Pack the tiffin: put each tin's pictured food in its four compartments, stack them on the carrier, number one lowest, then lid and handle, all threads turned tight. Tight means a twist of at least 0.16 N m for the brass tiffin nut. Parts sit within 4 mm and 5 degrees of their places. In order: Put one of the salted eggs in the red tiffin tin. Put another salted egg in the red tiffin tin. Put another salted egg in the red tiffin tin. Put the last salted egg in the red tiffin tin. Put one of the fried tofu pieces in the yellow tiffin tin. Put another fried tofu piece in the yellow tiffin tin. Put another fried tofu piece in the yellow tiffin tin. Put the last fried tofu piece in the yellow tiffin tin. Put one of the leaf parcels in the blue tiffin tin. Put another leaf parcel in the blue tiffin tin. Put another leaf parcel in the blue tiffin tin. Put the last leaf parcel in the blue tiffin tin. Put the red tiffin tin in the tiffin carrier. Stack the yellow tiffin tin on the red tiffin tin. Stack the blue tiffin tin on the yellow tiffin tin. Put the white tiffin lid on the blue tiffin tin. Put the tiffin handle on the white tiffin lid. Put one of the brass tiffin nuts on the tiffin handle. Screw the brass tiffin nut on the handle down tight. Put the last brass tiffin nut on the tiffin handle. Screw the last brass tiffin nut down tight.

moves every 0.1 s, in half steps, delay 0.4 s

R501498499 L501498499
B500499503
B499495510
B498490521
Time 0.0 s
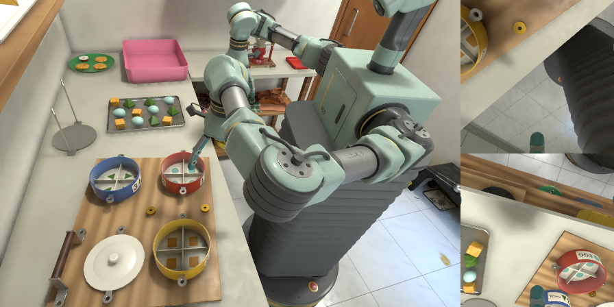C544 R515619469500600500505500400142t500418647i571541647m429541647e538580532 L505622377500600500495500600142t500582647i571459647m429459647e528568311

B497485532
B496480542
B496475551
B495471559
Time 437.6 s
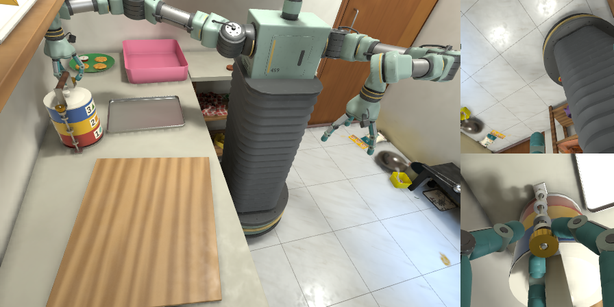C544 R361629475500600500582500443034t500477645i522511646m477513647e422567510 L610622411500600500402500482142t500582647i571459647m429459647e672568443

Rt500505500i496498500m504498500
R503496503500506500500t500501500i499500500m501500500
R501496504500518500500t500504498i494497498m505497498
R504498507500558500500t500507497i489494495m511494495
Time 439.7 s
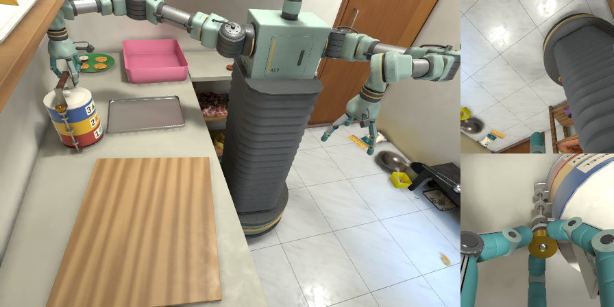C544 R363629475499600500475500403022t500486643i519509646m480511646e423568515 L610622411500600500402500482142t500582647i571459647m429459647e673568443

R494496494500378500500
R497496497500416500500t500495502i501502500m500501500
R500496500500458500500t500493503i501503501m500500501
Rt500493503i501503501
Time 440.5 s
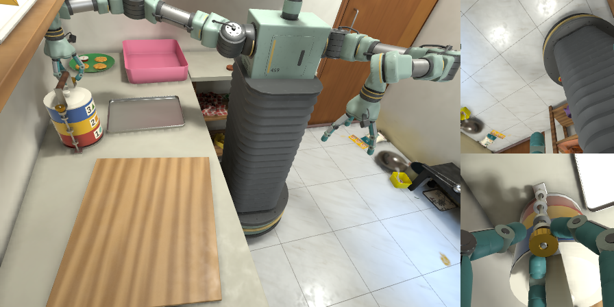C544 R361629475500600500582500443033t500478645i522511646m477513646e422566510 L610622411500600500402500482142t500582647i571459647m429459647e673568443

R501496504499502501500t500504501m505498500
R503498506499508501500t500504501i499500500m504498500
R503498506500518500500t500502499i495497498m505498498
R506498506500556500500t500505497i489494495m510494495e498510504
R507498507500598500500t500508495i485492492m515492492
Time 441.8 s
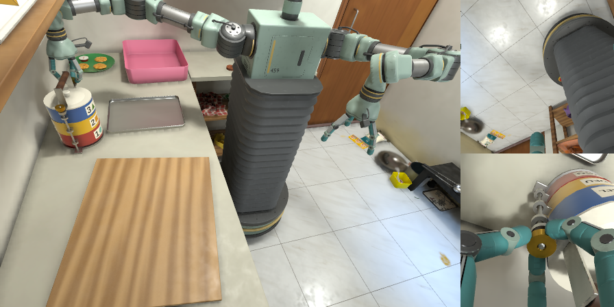C544 R363629475500600500493500400021t500485643i518507645m481511646e423569514 L610622411500600500402500482142t500582647i571459647m429459647e673568443

hold
hold
hold
R504494507500498500500i486496494m515491492
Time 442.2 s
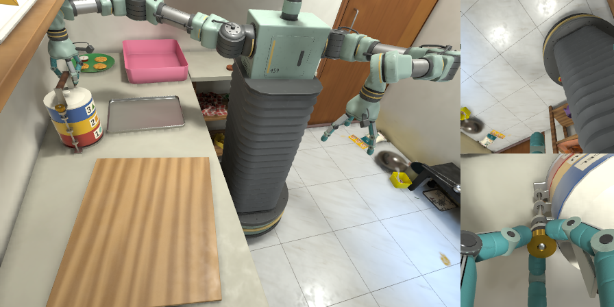C544 R363629475499600500464500407021t500486643i518507645m481511646e423569515 L610622411500600500402500482142t500582647i571459647m429459647e673568443

R504494507500486500500t500501500i493498498m508496497
R503494509500466500500t500499500i501500500m500500501
R500496508500430500500t500498500i501500500m499501500
R496496507500398500500t500497500i502500499m498501499
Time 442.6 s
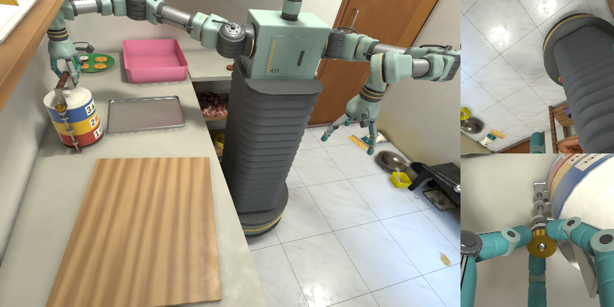C544 R363629475499600500464500407021t500486643i518507645m481511646e423569515 L610622411500600500402500482142t500582647i571459647m429459647e673568443

R493498501500378500500t500496500i503501499m498501499
R492498497500372500500e495498477
R493498496500372500500i502501500m499502500e493502479
R493496496501378501500t500497501i501502501m500501500
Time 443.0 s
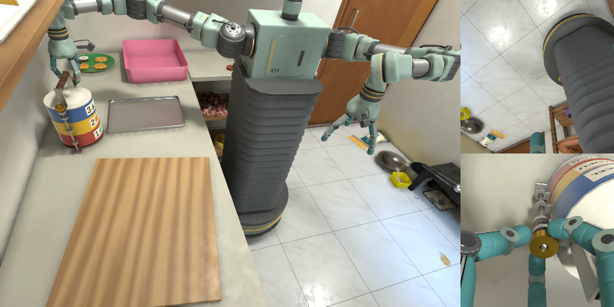C544 R363629476499600500490500400025t500484643i520508646m478512647e423568515 L610622411500600500402500482142t500582647i571459647m429459647e673568443

R496496498501416501500t500495502i501503501
R500496500500458500500t500494503i501503501
Rt500495502i501503501
hold
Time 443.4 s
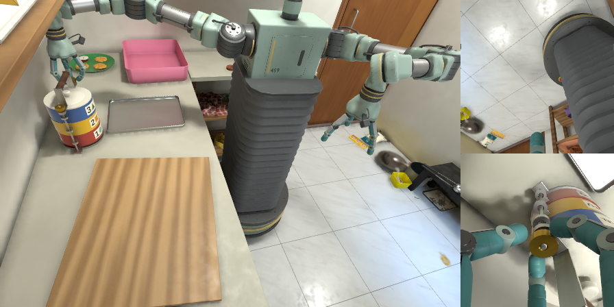C544 R362629475500600499564500423030t500481643i522509645m477513646e422567512 L610622411500600500402500482142t500582647i571459647m429459647e672568443

hold
Rt500503501i497498500m503498500
R503498503501502501500i496498500m504498500
R503498503500506500500t500504500i496498500m504498500
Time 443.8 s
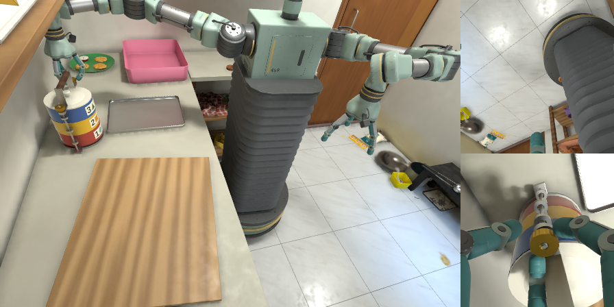C544 R361629475500600500583500444036t500475646i523512646m477513646e422567511 L610622411500600500402500482142t500582647i571459647m429459647e673568443

R504496504500518500500t500504500i499500500m504498500
R506496506500558500500t500502499i497499499m503499499
R508496509500598500500t500506497i492496496m508496496
R510498510499626501500t500509495i486492493m513493493e500512517
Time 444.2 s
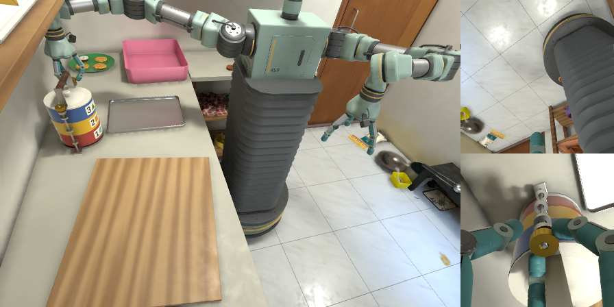C544 R361629475500600500582500443032t500477647i521512647m479512647e422567511 L610622411500600500402500482142t500582647i571459647m429459647e673568443

R511496509499636501500t500510495i484492492m515491492
R513496507500638500500t500507497
R513496507500630500500t500505498m515491492
R510494504500590500500
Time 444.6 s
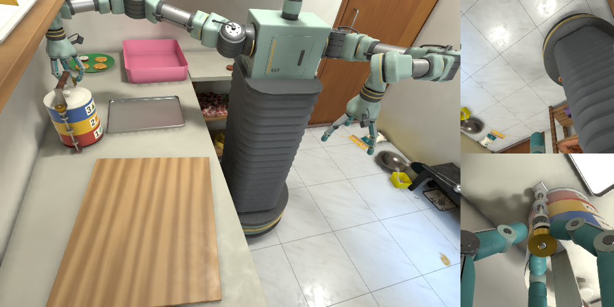C544 R362629475500600500544500410023t500484644i518509645m481512646e422567512 L610622411500600500402500482142t500582647i571459647m429459647e673568443

R508494506500546500500
hold
hold
Rm516491492
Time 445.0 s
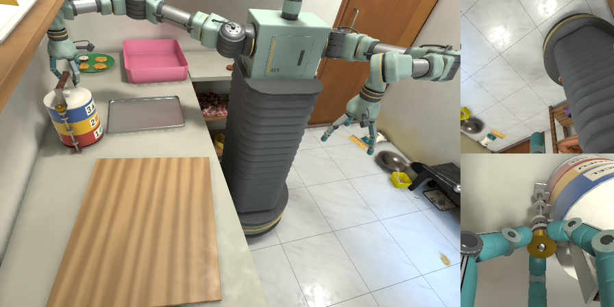C544 R363630475499600500474500403021t500486643i517508645m481512646e423568515 L610622411500600500402500482142t500582647i571459647m429459647e673568443

hold
hold
hold
R503496506500488500500t500503499i487495494m515492493
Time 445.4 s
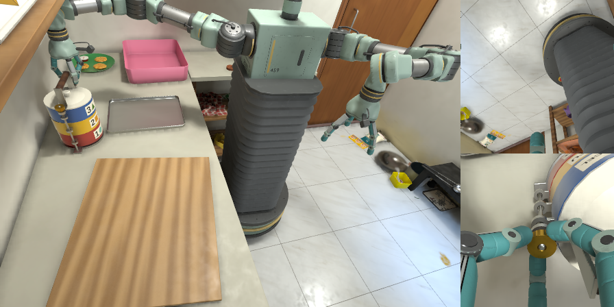C544 R364629475499600500463500407021t500486643i517508645m481512646e423568515 L610622411500600500402500482142t500582647i571459647m429459647e673568443

R503496506500472500500t500501499i494498497m507496497
R500496503500444500500t500499500i501500500m500501500
R499496501500420500500t500498500i502500500m499501500e496504487
R497496497500404500500t500497500i503500500m498502500
R499496493500400500500t500496500i503501500m497503500
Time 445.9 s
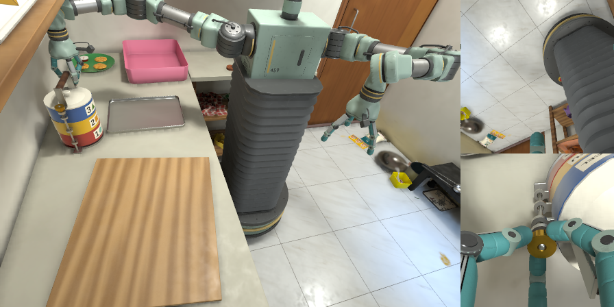C544 R364629475499600500466500406021t500486643i517509645m481511646e423568515 L610622411500600500402500482142t500582647i571459647m429459647e673568443

R500496492500400500500t500491502i505504501m495504500
R503496494500406500500t500490502i505504501m497502500
R504498499500436500500t500489503i504504501m498501500
Rt500494501
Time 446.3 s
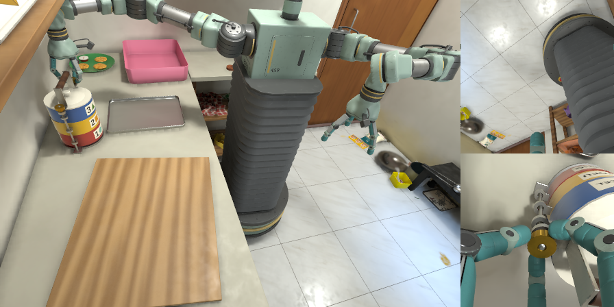C544 R363629475499600500514500401027t500483643i520510645m478513646e423568514 L610622411500600500402500482142t500582647i571459647m429459647e673568443

R503496503500492500500t500497501
hold
hold
Rt500503500i497498500m503498500
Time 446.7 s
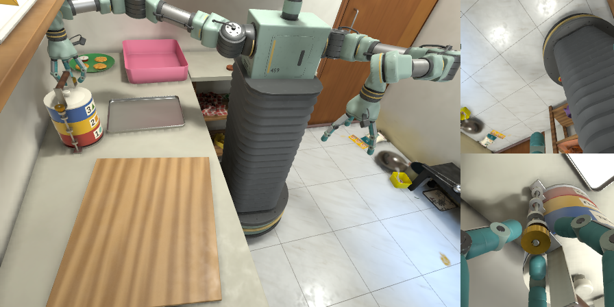C544 R363629474500600500561500421042t500472646i525514646m475515646e423566513 L610622411500600500402500482142t500582647i571459647m429459647e672568443

Rt500511500i490494500m510494500
Rt500511500
R501498501500502500500t500502499i497499499m503498499
Rt500507497i491495495m509495495
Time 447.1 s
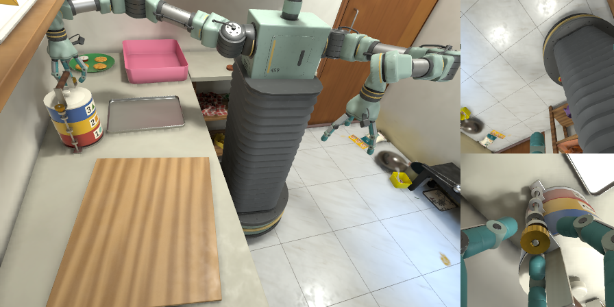C544 R363629474500600500562500422042t500471646i525514646m475515646e423566512 L610622411500600500402500482142t500582647i571459647m429459647e672568443

Rt500514493i483490490m517490490
R503496503t500519491i478487486m522487486
R503496503499502501500m520488487
R503496503499508501500m520489488
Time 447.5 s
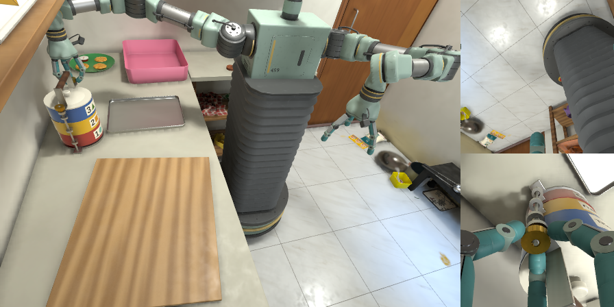C544 R363629474500600500562500421026t500478646i518510646m482510646e423566512 L610622411500600500402500482142t500582647i571459647m429459647e672568443

R503494503500514500500
R503494503500520500500
R503496503500520500500
R503496503500522500500
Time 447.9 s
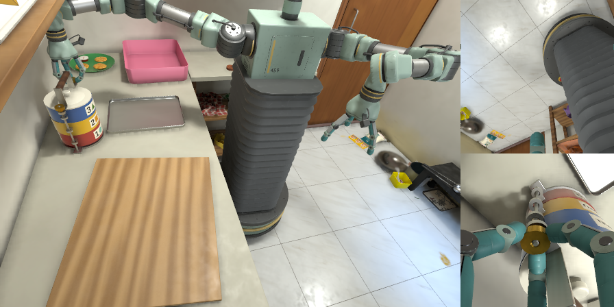C544 R363629474499600500560500420021t500480645i515509644m484509644e423566513 L610622411500600500402500482142t500582647i571459647m429459647e673568443

R503494503500520500500
R503494503500522500500
R503496503500520500500
R503496503497522500500e497510500
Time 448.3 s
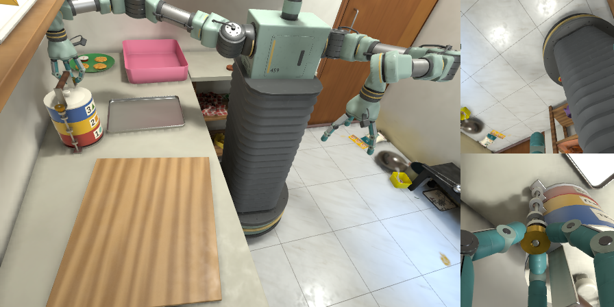C544 R363630474499600500551500414021t500480645i515508645m485509644e423566513 L610622411500600500402500482142t500582647i571459647m429459647e673568443

R503494503497520500500i479490487m518487488
R503494503500522500500
R503496503500520500500
R503496503500522500500
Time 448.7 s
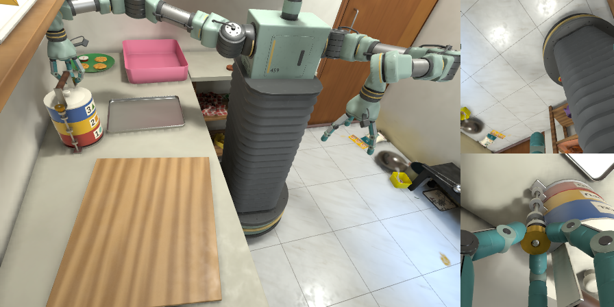C544 R363630474500600501540501408021t500480645i516508645m485510644e423566512 L610622411500600500402500482142t500582647i571459647m429459647e673568443

R503494503500522500500
R503494503500522500500
R503494503500522500500m517485488
R504496502499522501500
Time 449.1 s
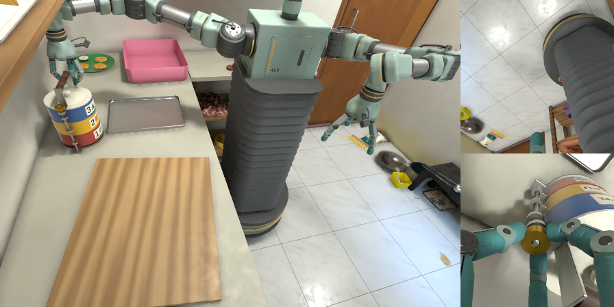C544 R363629474500600500526500403021t500480645i516508645m485510644e422567513 L610622411500600500402500482142t500582647i571459647m429459647e673568443

R504496502500522500500i478492487
R504494504500520500500
R503494503500522500500
R503494503500522500500t500518491m516483488
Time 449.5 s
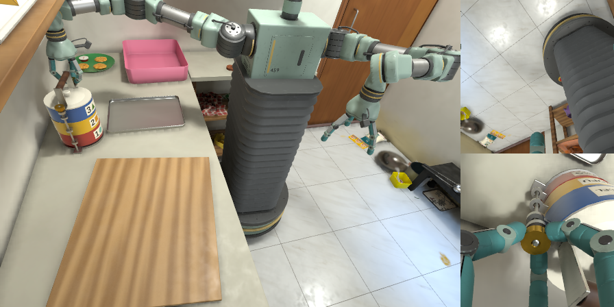C544 R363629474500600500512500401021t500480645i516507645m486510644e422567513 L610622411500600500402500482142t500582647i571459647m429459647e673568443

R504496502500522500500i477493487
hold
hold
R503494503i478495488m516481488
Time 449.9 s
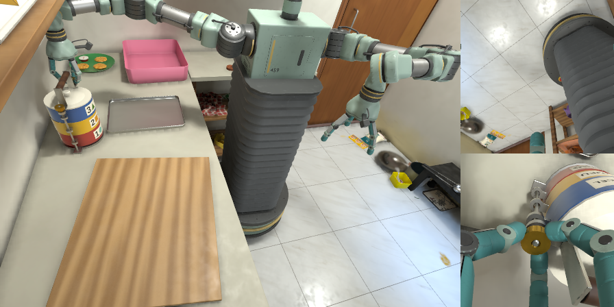C544 R363629474500600500501500400021t500480645i516507645m486511644e422567513 L610622411500600500402500482142t500582647i571459647m429459647e673568443

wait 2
Ri478496489m516480487
R501496504499502501500
R501494504
hold
Ri478497488m516479486
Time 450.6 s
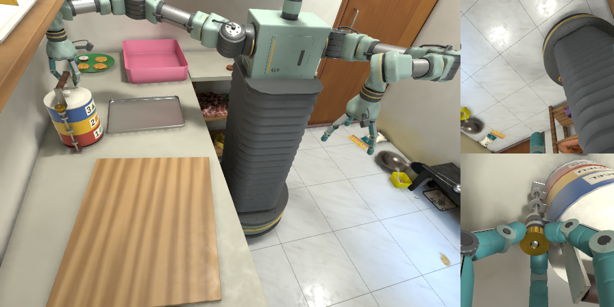C544 R363629474500600501494501400021t500480645i515507644m485511645e422568513 L610622411500600500402500482142t500582647i571459647m429459647e673568443

hold
hold
hold
Ri478498489m516478486
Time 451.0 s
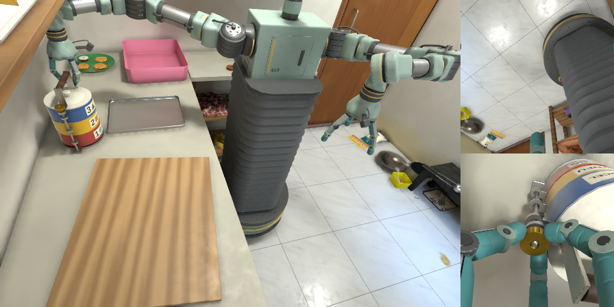C544 R363629474499600500494500400021t500480645i515507644m484511645e423568513 L610622411500600500402500482142t500582647i571459647m429459647e673568443

hold
Rt500513494i484497492m513484490
R501494504500500500500t500504498i495499498m504495498
R501494504500496500500t500499500i501500500m499500500
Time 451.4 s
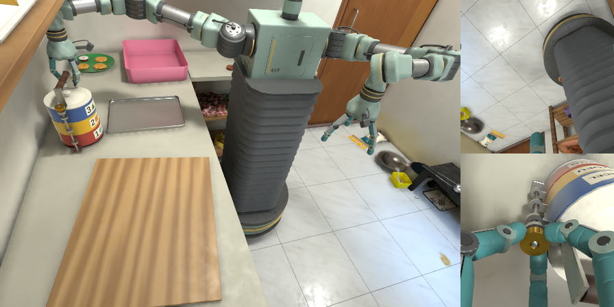C544 R363629474499600500494500400021t500480645i514507645m484511645e423568513 L610622411500600500402500482142t500582647i571459647m429459647e673568443

R501494504500492500500t500498500i502501500m498501500
R501496504500482500500t500497500i502502500m497501500
R501496504500464500500t500495500i504503500m496501500e497504494
R501496501500444500500t500494501i508506501m493502501
R503496500500434500500t500495501
R503498500500430500500
R503498503500430500500t500498500
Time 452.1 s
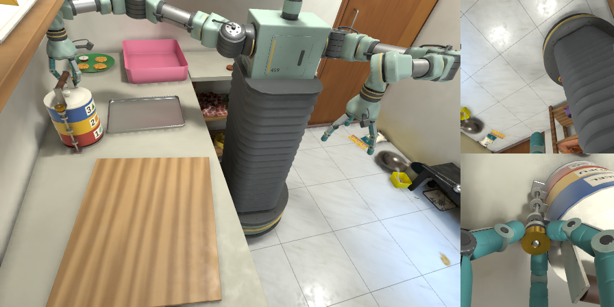C544 R363629474499600500501500400028t500477645i518509645m481513646e423567513 L610622411500600500402500482142t500582647i571459647m429459647e673568443

R503498503500436500500
R501496504500458500500t500499500i501501500m499500500
R501496501500480500500
hold
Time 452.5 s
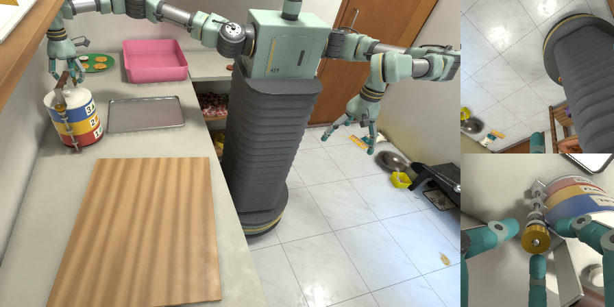C544 R363629474499600500536500407041t500472646i525514646m476515646e423567513 L610622411500600500402500482142t500582647i571459647m429459647e672568443

hold
hold
hold
hold
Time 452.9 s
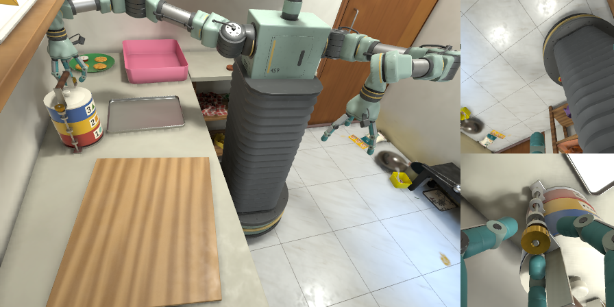C544 R363629474499600500562500421043t500470646i526515646m475515647e423566512 L610622411500600500402500482142t500582647i571459647m429459647e672568443

R503498503
R503500503
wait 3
Rt500504500i496498500m504498500
Rt500511500i490495500m510494500
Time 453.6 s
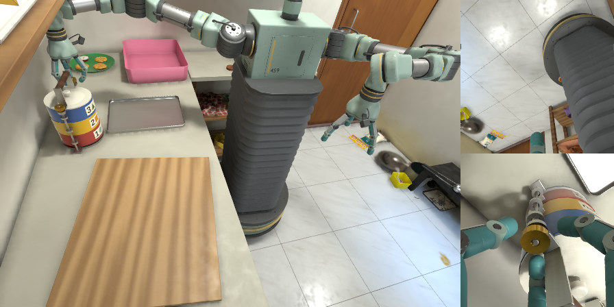C544 R363629474499600500562500421043t500470646i526515646m474515647e423566513 L610622411500600500402500482142t500582647i571459647m429459647e672568443

Rt500511500m510494500
Rt500502500i498499500m503499499
Rt500507496i490494495m510494494
Rt500515492i482489489m519489488
hold
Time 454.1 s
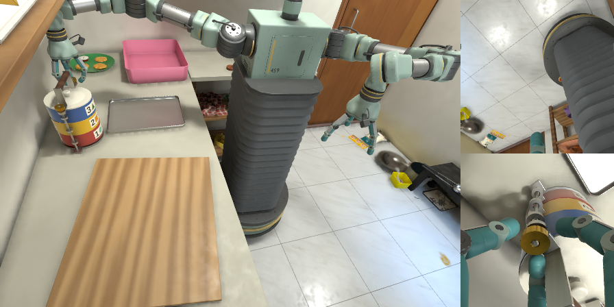C544 R363629474499600500562500421031t500477646i521512646m479511647e423566513 L610622411500600500402500482142t500582647i571459647m429459647e672568443

R503494503500502500500i486492492m516491491
R503494503500510500500
R503494503500516500500
R503494503500522500500t500513494m515490492
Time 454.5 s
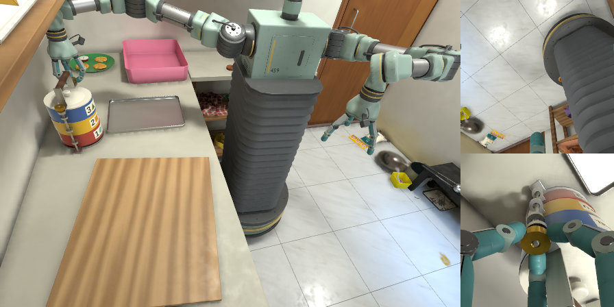C544 R363630474500600500562500421022t500480645i515509644m484509645e423566513 L610622411500600500402500482142t500582647i571459647m429459647e673568443

R503494503500522500500t500514493i484492491m516489490e499510499
R503494503499524501500t500516492i481491489m518487489
R503494503499524501500t500519491i478490487m520484487
R504494504500524500500t500520490i476491486m520483486
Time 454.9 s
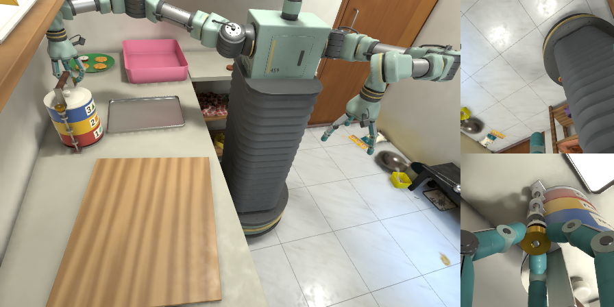C544 R363630474500600500557501418022t500480645i516508644m484510645e423566512 L610622411500600500402500482142t500582647i571459647m429459647e673568443

R503494503500522500500
R504496502499522499500m520481485
R501496501499524499500
R503496503500524500500i476494486m519479484
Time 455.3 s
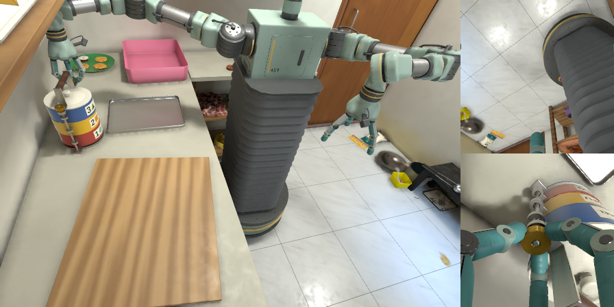C544 R363629474499600500546500411021t500480645i517507644m486511645e423567513 L610622411500600500402500482142t500582647i571459647m429459647e673568443

R501496501500524500500
R503494503499522501500i476496486m518477484
R501494501500524500500
R501494504500524500500i475497487m516475485
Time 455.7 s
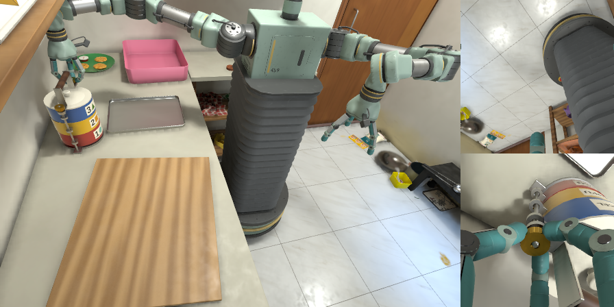C544 R363629474500600500533500406021t500481645i516505644m486512645e422568513 L610622411500600500402500482142t500582647i571459647m429459647e673568443

R501496504500522500500
R501496504500516500500i477496487m515474484
hold
Rm515473484
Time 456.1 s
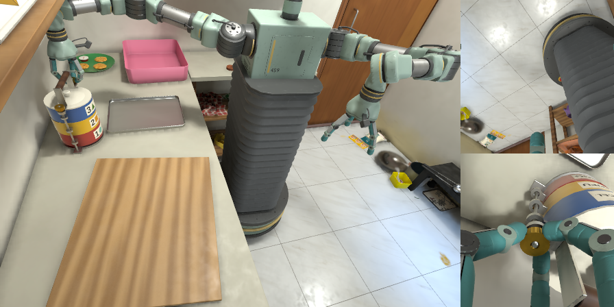C544 R363629474500600500518500402021t500480645i516505644m487513645e422568513 L610622411500600500402500482142t500582647i571459647m429459647e673568443

hold
Rt500520489i479494488m515472484
hold
Rm514471484
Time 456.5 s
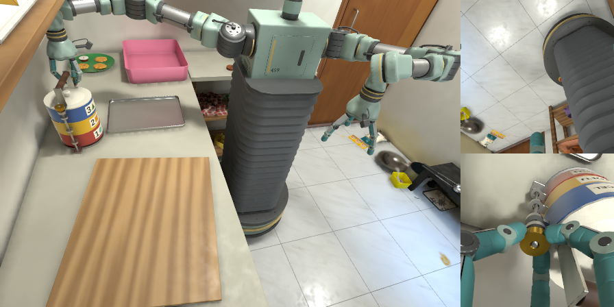C544 R363629474500600500510500400020t500480645i514508644m486513645e422568513 L610622411500600500402500482142t500582647i571459647m429459647e673568443

hold
Ri480495489
Rt500516492i485495492m514479488
R501496504499500501500t500506498i495498498m505493497
